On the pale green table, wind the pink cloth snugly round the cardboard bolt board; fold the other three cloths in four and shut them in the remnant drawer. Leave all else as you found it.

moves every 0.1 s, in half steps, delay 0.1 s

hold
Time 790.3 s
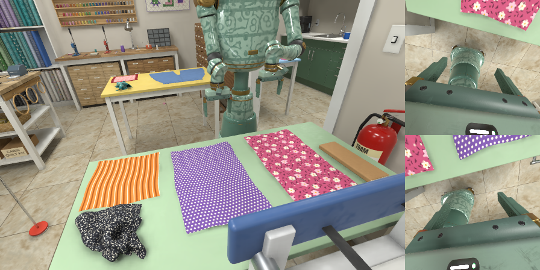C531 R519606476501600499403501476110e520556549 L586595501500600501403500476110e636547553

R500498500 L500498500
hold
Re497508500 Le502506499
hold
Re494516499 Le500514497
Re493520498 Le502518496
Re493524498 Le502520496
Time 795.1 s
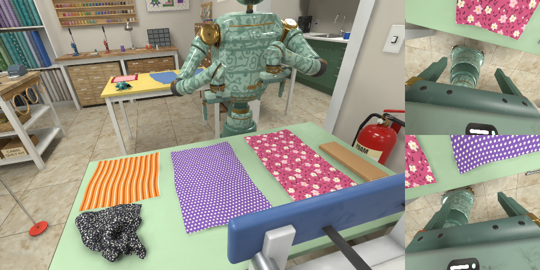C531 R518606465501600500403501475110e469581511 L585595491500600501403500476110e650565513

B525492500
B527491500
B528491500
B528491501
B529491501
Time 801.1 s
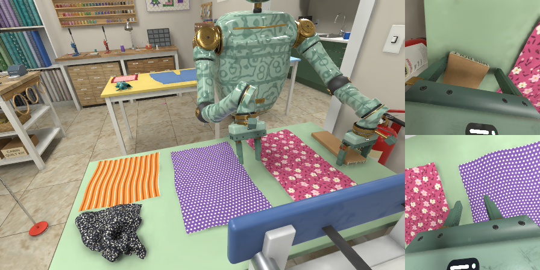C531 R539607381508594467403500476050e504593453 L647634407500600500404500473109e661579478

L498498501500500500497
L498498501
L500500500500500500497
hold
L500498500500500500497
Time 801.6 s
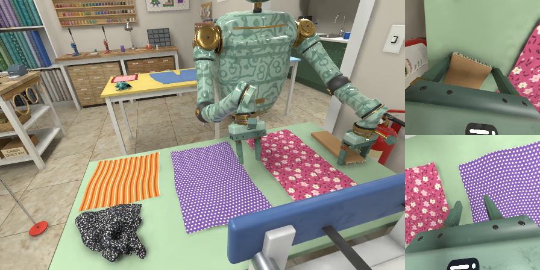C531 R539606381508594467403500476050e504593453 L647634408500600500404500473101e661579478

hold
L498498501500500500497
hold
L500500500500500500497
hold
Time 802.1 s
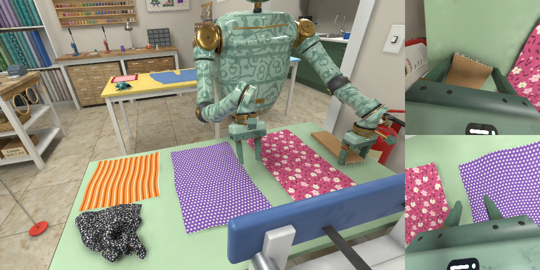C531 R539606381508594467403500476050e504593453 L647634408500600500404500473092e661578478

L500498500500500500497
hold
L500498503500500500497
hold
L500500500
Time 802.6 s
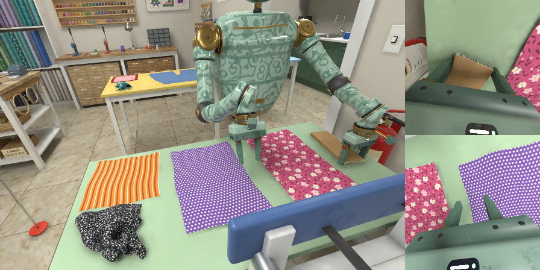C531 R539607381508594467403500476050e504593453 L647634408500600500404500473089e661578478

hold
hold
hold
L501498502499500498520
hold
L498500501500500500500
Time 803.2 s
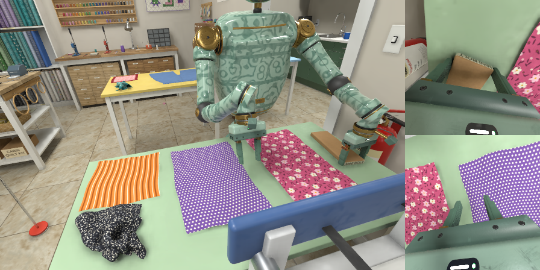C531 R539607381508594467403500476050e504593453 L647634407500600500404500473107e661579478

L498500501
L499496508500506500500
L501490523500518500500
L501490538500522500500
L499494545500520500500
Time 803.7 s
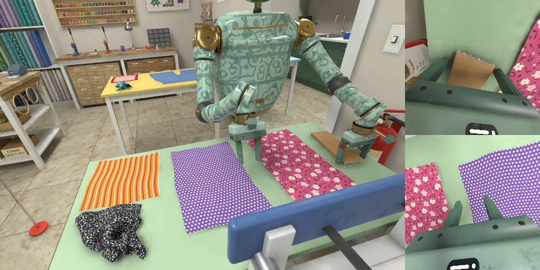C531 R539607381508594467403500476050e504593453 L647633410500600500402500479109e663579480

L496498552500514500500
L494500562501508502500
L496502561501504502500
L496502555501504502500
L497504544e511508535
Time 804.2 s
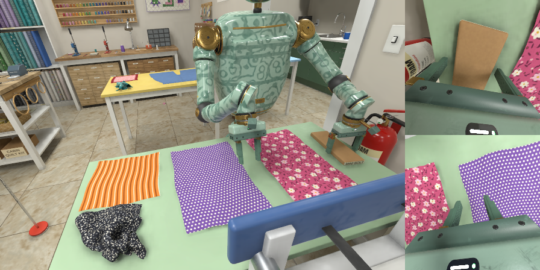C531 R539606381508594467403500476050e504593453 L646633425500600499400500490109e670581493

L498508533502500499500
L498508520
L499504508
hold
hold
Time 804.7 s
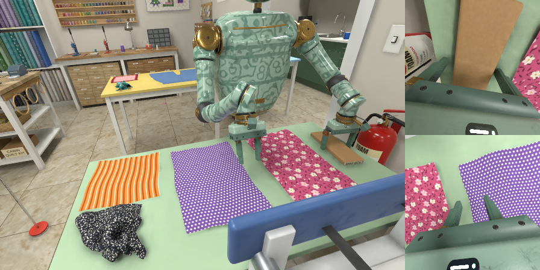C531 R539606381508594467403500476050e504593453 L645634432500600500400500492109e672582499

L500498500500500500497
hold
L500500500500500500497
hold
L498500501500500500497
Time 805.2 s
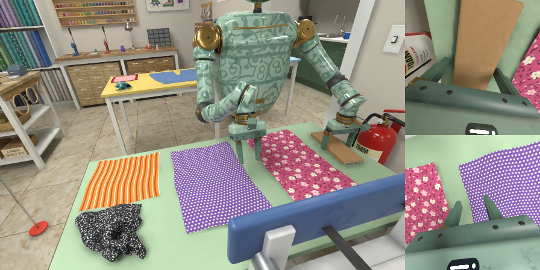C531 R539606381508594467403500476050e504593453 L645634432500600500400500491103e672582499

hold
L501498502500500500497
hold
L500498500500500500497
hold
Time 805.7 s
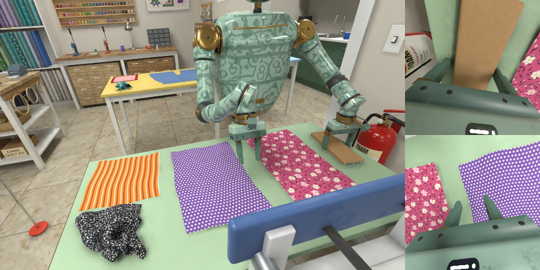C531 R539606381508594467403500476050e504593453 L645634432500600500400500491094e672582499

L498500501500500500497
hold
L500500500500500500497
hold
L500498500500500500497
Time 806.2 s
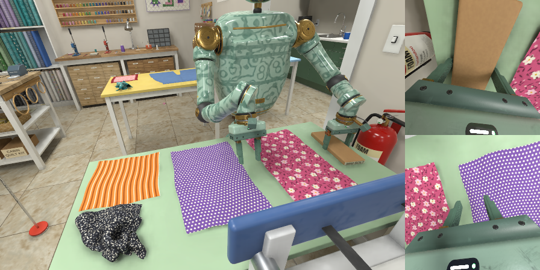C531 R539606381508594467403500476050e504593453 L645634432500600500400500491088e672582499

hold
L501500502500500500497
hold
L498500501500500500497
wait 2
L499472498500504500500
L496448498500510500500
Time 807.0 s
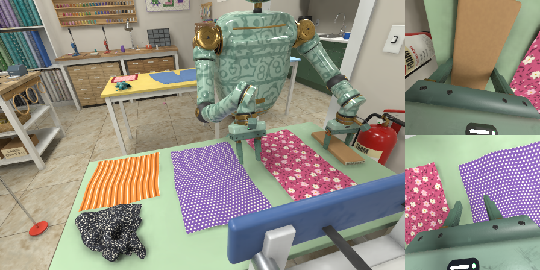C531 R539607381508594467403500476050e504593453 L645634432500600500400500492084e672582499

L492452494500516500500
L487470490500522500500
L479480484500528500500
L472484479500530500500
L463486474500532500500
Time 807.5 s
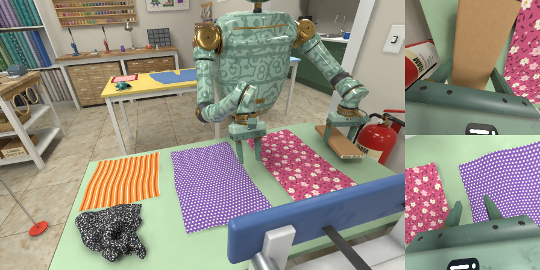C531 R539606381508594467403500476050e504593453 L642624430500600500400500509084e673579494

L456488469500534500500
L452490467500532500500e463506458
L449492464500532500500e457506458
L449492464500532500500e457502458
L451494466500534500500
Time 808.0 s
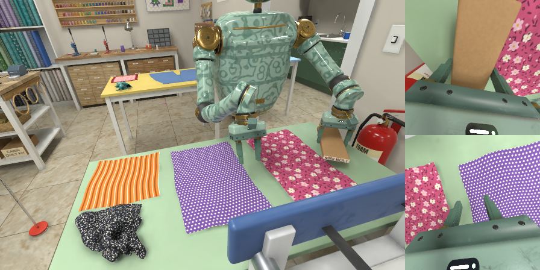C531 R539607381508594467403500476050e503593453 L630621421500600500408500540084e665579483

L452496467500534500500
L455496467497532500500
L455500467497532500500
L454502466500532500500
L451502466500532500500
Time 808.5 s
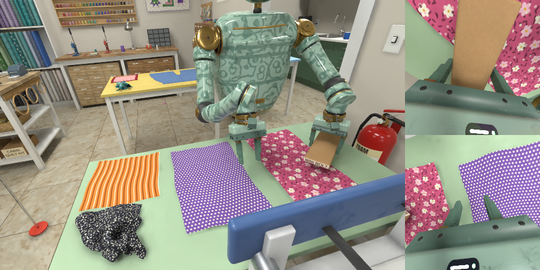C531 R539606381508594467403500476050e504593453 L617621411500600500426500567084e653578472

L449504464498532501500
L454506466498532501500
L455506467500532500500
L459508469499534498500
L464510472497534500500
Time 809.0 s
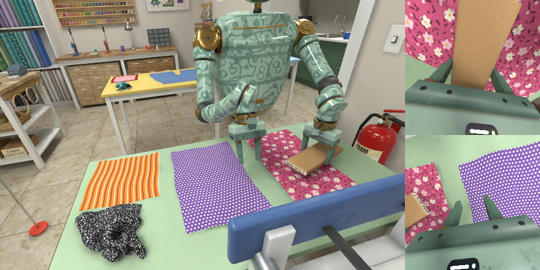C531 R539606381508594467403500476050e504593453 L604623401500600501450499587084e640575463

L472510479498532501500
L482514484500530500500
L491526489500518500500
L495534494498506501500
L499522498
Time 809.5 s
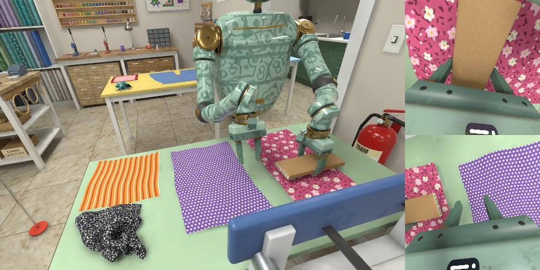C531 R539607381508594467403500476050e504593453 L597627396500600501476499597084e631571459

L500506500
hold
hold
L491500505
L482504507
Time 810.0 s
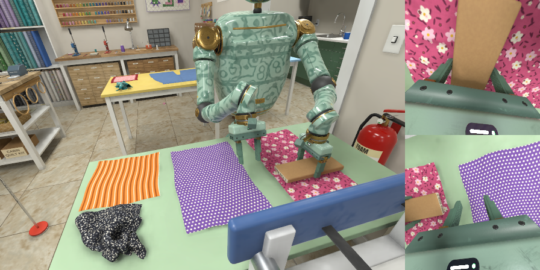C531 R539607381508594467403500476050e504593453 L597631395500600500476500597084e631572459

L484510506
L494514502
L501510502
hold
hold
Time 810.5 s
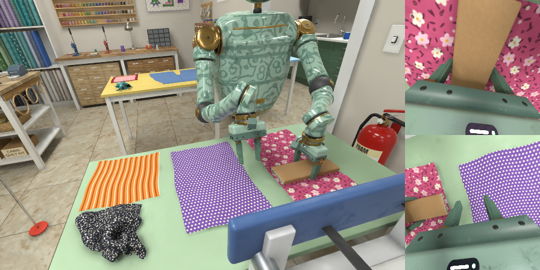C531 R539607381508594467403500476050e504593453 L594633396500600500476500597084e629573460

hold
L498498501500500500521
hold
hold
L500500500
R503500500 L500486500
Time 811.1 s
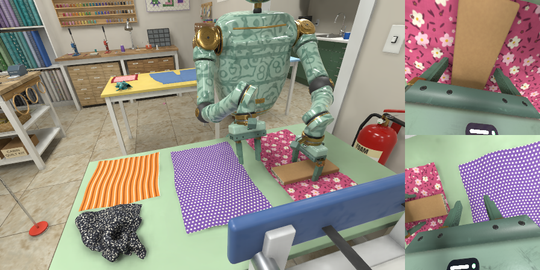C531 R539607381508594467403500476050e504593453 L594633396500600500476500597105e629573460

R512504498 L500458500
R516506497 L501448502499496498500
R517506496 L503460500497488500500
R521506493 L506472498496480501500
R522506492 L510478497494472502500
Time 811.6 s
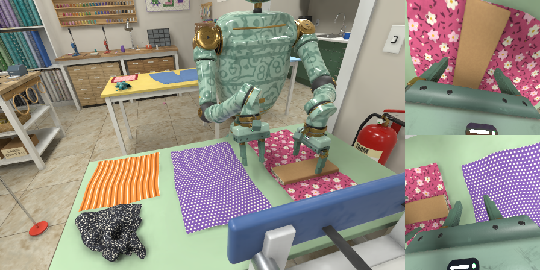C531 R543608380508594467403500476050e507593453 L595624396500600498470502595105e631572459

R524506491497500500500 L516482494493468501500
R524506491 L522484495493468501500
R524506491e539498504 L525486492493468501500
R525506490e544496506 L529488491493468501500
R527506488 L531488490494468502500
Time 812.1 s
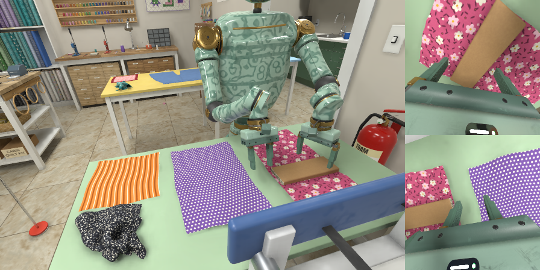C531 R549610377509594466403500476050e515593453 L600619394501600492443507582105e636573461

R524506488 L531490490494468502500
R525506490 L532492489493468501500
R528504490497500500500 L532494489490468500500
R528506490 L529496489491468502500
R526506491 L527496488491468502500
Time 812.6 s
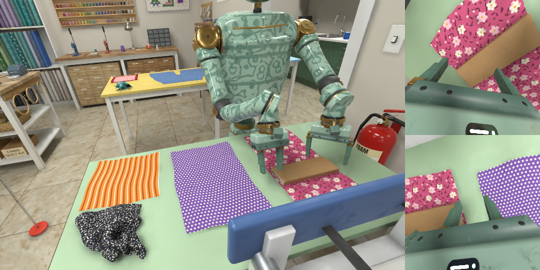C531 R557612374508593465403500476050e523591453 L609617391503599485420511559105e640573462

R524506491 L522496489493470504500
R526506491 L522498489491470505500
R525508492 L521500488489470506500
R528508493499500498500 L521500488489468506500
R528506493e515494496 L520500486489470506500
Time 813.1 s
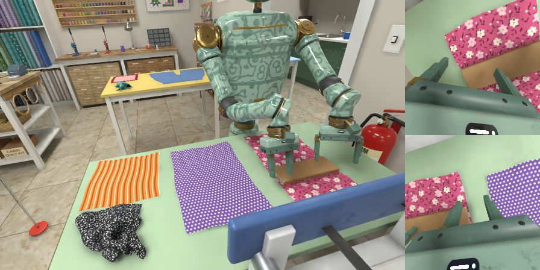C531 R564614371508593465403500476050e529588452 L615617387504597478406511532105e643575464

R528506493e513492494 L520500486489470506500
R525508492e516492497 L520500486491470508500
R526508494497500500500e519490498 L521500485489470509500
R528508493 L521504485489470506500
R528508493 L518504485489468506500
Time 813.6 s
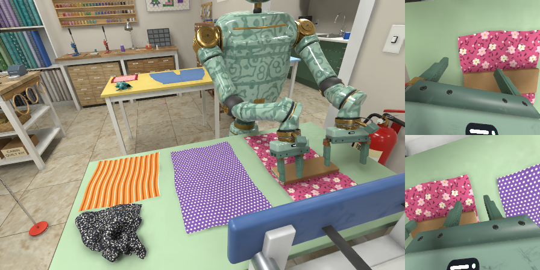C531 R572617369509593464403500476050e534586451 L621617383505595470400506502105e645576466

R529508494 L517504483489468506500
R529508494 L519506482489470506500
R520506496 L515504487491478505500
hold
L500498500
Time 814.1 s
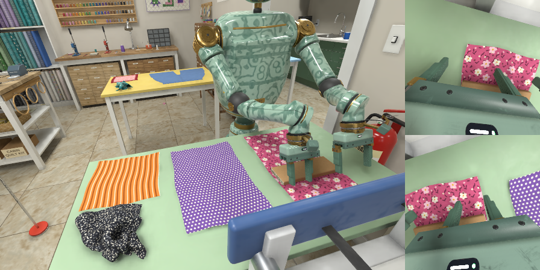C531 R579619367509593464403500476050e539582450 L626619379509593464403500477105e644577467

L498500501500500500500
hold
R483490504493500498500
R453474513483500496500e464542535
R432466518478500495500e450552546
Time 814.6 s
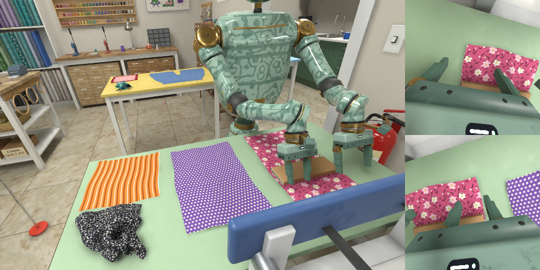C531 R576617368510591460403500476050e538584451 L626619379509593464403500476105e644577467

R427462519476500496500e450546549
R427462519475500495500e451540548
R427462519475498495500e450536549
R427460519475498495500e469528554 L500498500
R424460518476500494500e485522557
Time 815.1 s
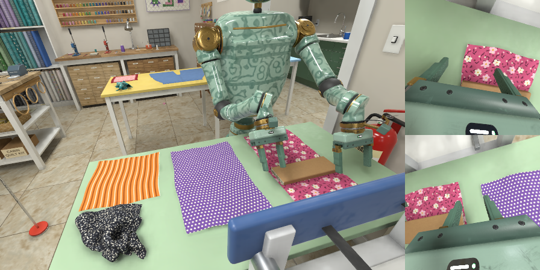C531 R555607373515579440403500476050e524596464 L626619379509593464403500477105e644577467

R426462520476502494500e477520553
R427462519475502495500
R424460518475500495500
R426460520476500496500
R445468515482500497500e482506535
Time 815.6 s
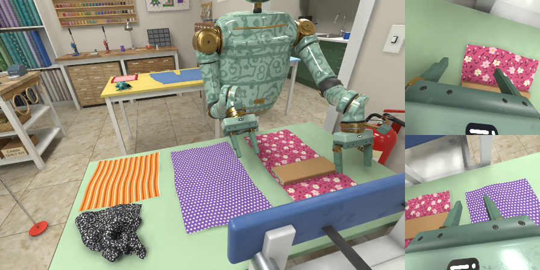C531 R535596378519562424403500476050e516601479 L626619379509593464403500477105e644577467

R474484506e498502517
R496496501497500500500e504500505
Re501502502
hold
hold
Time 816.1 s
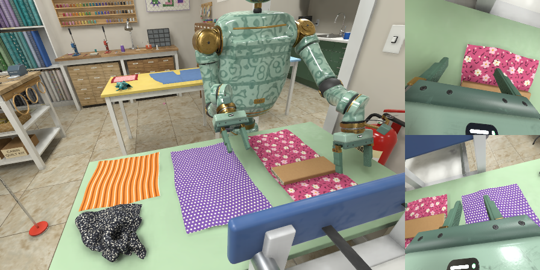C531 R529593379520557420403500476050e514602483 L626619379509593464403500477105e644577467

R497496497498500504500
R491494489492500512500
R486488483487498521500
R481480477481496531500
R479472471475496539500
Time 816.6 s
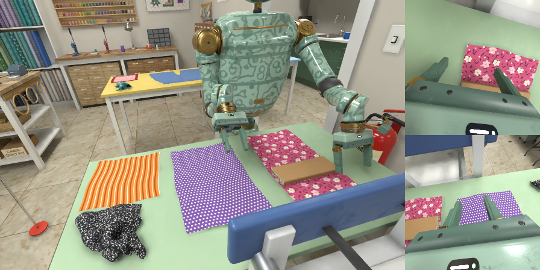C531 R527591376514553416404486475050e513602483 L626619379509593464403500477105e644577467

R478464467471494547500
R479454465466494556500
R483442464461492566500e486498493
R493432467459490573500e485498491
R508422472454490579500e480498488
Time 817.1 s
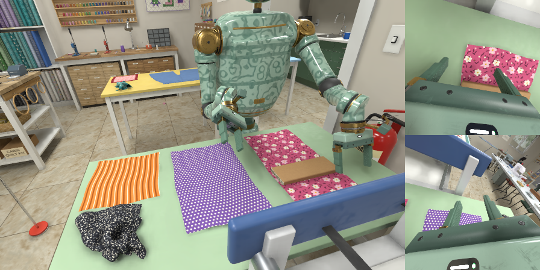C531 R522579366498526404428432483050e509602480 L626619379509593464403500477105e644577467

R522418479451488588500e475500489
R542414488448486595500e474498488
R565416500445486600500e471496487
R586428517440484604500e471496487
R608446533437482609500e469496487
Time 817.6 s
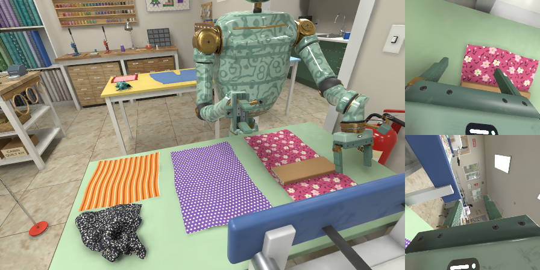C531 R533556363508477403509403524050e502601476 L626619379509593464403500477105e644577467

R625470547436478610500e467494486
R635498560433476610500e467492486
R636532574428472611500e467490486
R631570586427468610500e466490484
R613604593427464607500e466488484
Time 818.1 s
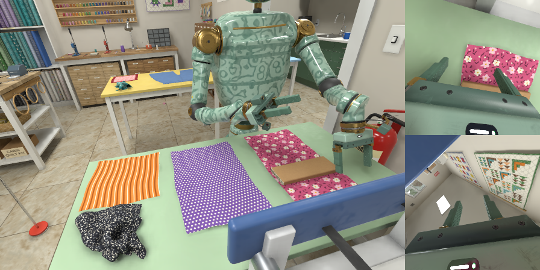C531 R568556379565460435565486574050e494600472 L626619379509593464403500476105e644577467

R590632597429458606500e465488482
R561648595429454603500e464484478
R528646581422450603500e459476464
R491626549413452605500e457466445
R455608509411458605500e458458436
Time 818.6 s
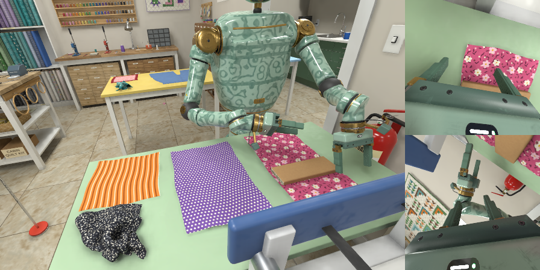C531 R586592403597517482497580559050e485596467 L626619379509593464403500477105e644577467

R425588472416464603500e461454437
R401564447427472597500e464454444
R391540432435480588500
R389516426441488580500
R396496428449492571500
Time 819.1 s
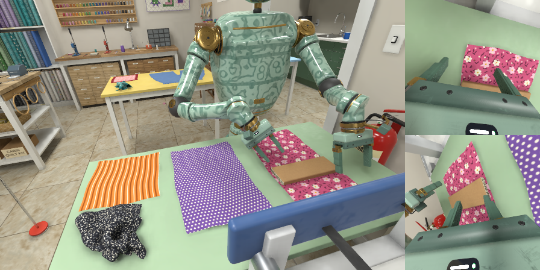C531 R562612391556576467418556489050e474584452 L626619379509593464403500477105e644577467

R405482436457496561500
R420474447466500549500
R438474460474500537500e486478486
R459478472480500527500e488482489
R477486485489502515500
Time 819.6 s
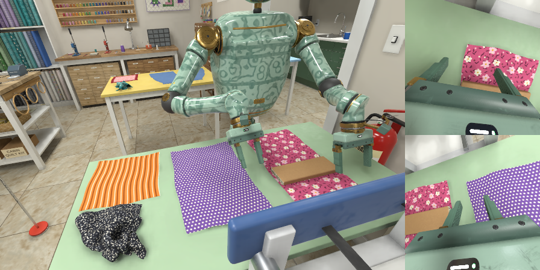C531 R540607375519578440403505475050e469576446 L626619379509593464403500477105e644577467

R491494495
hold
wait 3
R501498502
R501496502 L501496502
Re501508494 Le500512497
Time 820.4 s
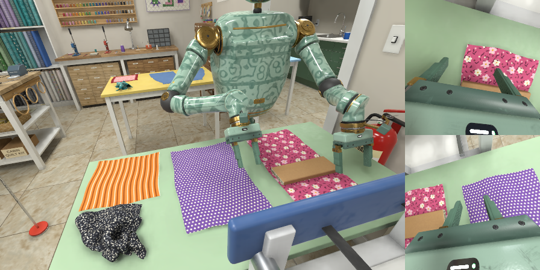C531 R538605374515577438403500476050e468575446 L626619379509593464403500477105e644577467

Re498516491 Le502524496
R500498500e497522487 Le502530493
Re499524486 L499496498e504532489
Re499528483 Le504536489
Re500528482 Le503538487
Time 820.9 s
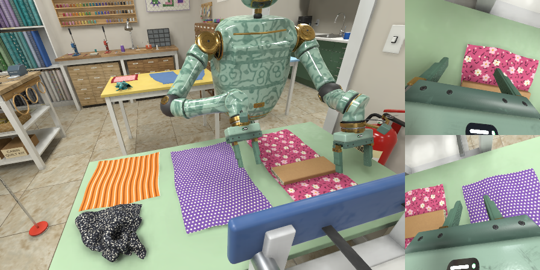C531 R538605374516577438403500476050e468580443 L626619379509593464403500477105e645583465

Re500528482 Le501536489
R500500500e502526483 L498500501e501532489
Re500522484 Le501528489
R500500500e500516487 L501500502e500522490
R500500500e501510492 Le498514494
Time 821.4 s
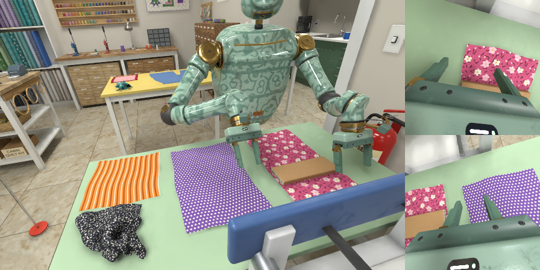C531 R538605374516577438403500476050e467587438 L626619379509593463403500477105e645593462

hold
L498500501
hold
hold
hold
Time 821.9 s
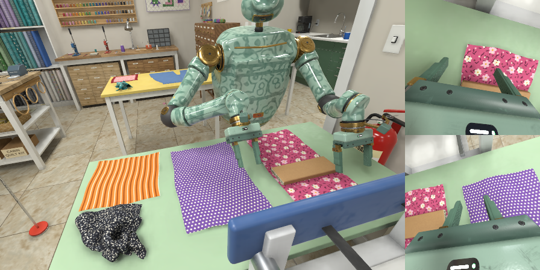C531 R538605374516577438403500476050e467588437 L626619379509593464403500476105e645595461

R540508485507500502494 L500500497500500500497
R580516468513500503500 L501502494
R592520463514500504500 L502504490503498500497
R585520468514500504500 L502504490
R577520470515500503500 L500502490500500500497
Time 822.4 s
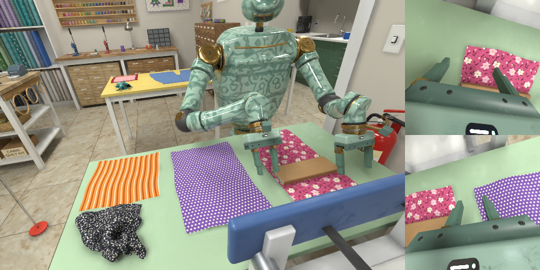C531 R554609367513582445403500476044e483590430 L626620377509593465403500476099e645594460

R572524471515500503500 L501504489
R566526474514498504500 L503506487503500500497
R561526476514498504500 L503508487
R552526478515500503500 L499508486501500502497
R543526480514500501500 L501510486
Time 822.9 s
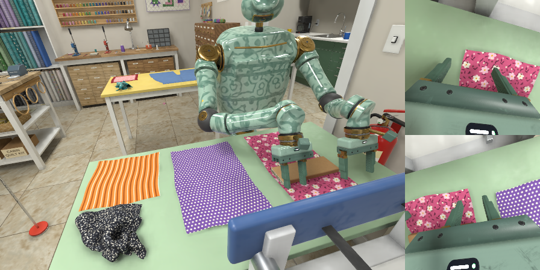C531 R572616360510590458403499476044e506587422 L626621374509594466403500476090e644591458

R534528482511500501500 L503510485500500500497
R529528481508500501500 L502514483503500500500
R526530484507500502500 L500522482503500500497
R523534484506500501500 L502528480503500500500
R517536486506500501500 L503532479503500500497
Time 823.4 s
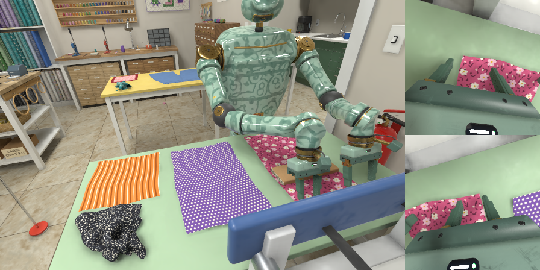C531 R581625355508594467403499476044e521582420 L627627368508595468403501476084e642588455

R511532488506500501500 L502532477501500502500
R506520495 L501520486501500502497
hold
L498498501499500498497
hold
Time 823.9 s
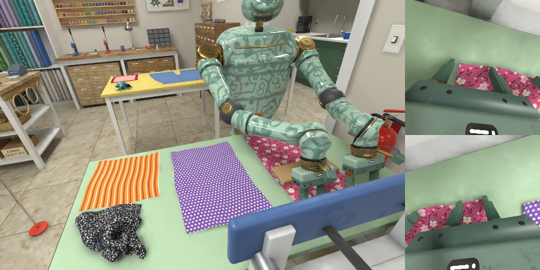C531 R583630353507595470403500476044e528579420 L627632365508595470403500476075e639584451

L500498500500500500497
hold
L500498500500500500497
hold
L500498503500500500497
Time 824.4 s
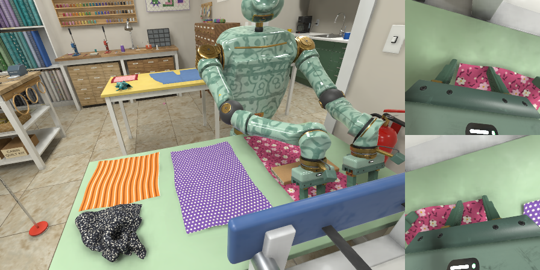C531 R583630353507595470403500476044e527579420 L627632365508595470403501476069e639584451

hold
L500500500498500501497
L500500500
R500500500 L501498502500500500497
hold
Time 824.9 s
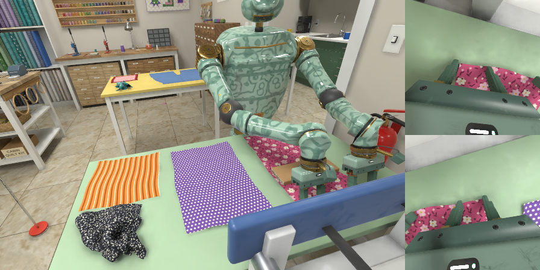C531 R583630353507595470403500476044e527579420 L627632365508595470403500476060e639584452

L498498501500500500497
hold
L498500501500500500497
hold
L500498500500500500497
